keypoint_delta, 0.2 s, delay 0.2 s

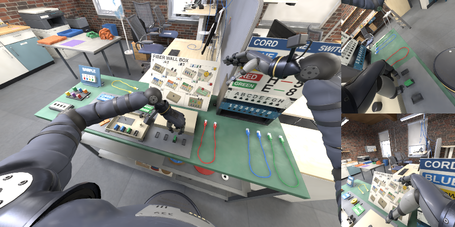R 225 229 422, -71 65 27, 9 -30 95, 96, tips 15 -12 123, 21 106 124, 4 106 125, -13 107 122, -28 104 102. L 25 494 303, 0 100 0, -96 0 28, 9, tips 15 -30 124, 15 -65 126, 7 -43 74, -10 -41 66, -21 -40 59. Base. Camera 562, 0 76 65, 100 0 0

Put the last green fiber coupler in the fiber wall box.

R499500500 L499502500506499499498499501t500500500i500500500m500500500r500500500l500500500 B500500500
